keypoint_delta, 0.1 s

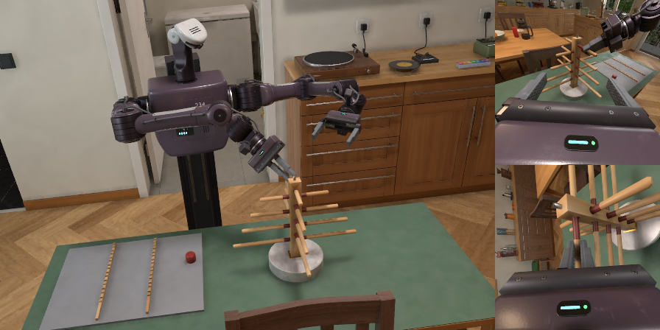R 79 683 1162, 68 58 -44, -67 74 -6, 10. L 229 652 1331, -52 23 -82, -84 0 54, 110. Base. Camera 1732, -3 48 88, 100 7 0

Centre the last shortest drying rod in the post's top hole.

R500500489494508500508493501 L500500500 B500500500
